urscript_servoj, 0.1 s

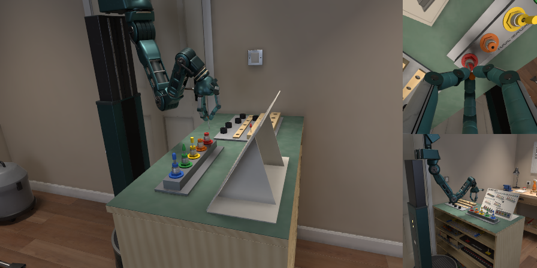R joints 30 24 118 30 -110 152, 461 -157 1024, 0 0 -100, -95 -30 0, 7, tips 0 -9 152, 13 7 152, -10 6 151. Torso joints 730. Base. Camera 905 -1141 1332, -41 85 -33, 91 42 -7
servoj([0.5170, 0.4274, 2.0589, 0.5260, -1.9192, 2.6467])
rq_move(243)
set_thumb([0.000, -0.009, 0.152])
set_index([0.013, 0.007, 0.152])
set_middle([-0.010, 0.006, 0.151])
set_torso([0.730])
set_base([0.000, 0.000, 0.0000])

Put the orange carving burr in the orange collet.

servoj([0.6244, 0.4466, 2.0118, 0.5636, -1.9184, 2.5902])
rq_move(255)
set_thumb([0.000, 0.002, 0.146])
set_index([-0.002, -0.002, 0.143])
set_middle([0.004, -0.002, 0.143])
set_base([0.000, 0.000, -0.0005])
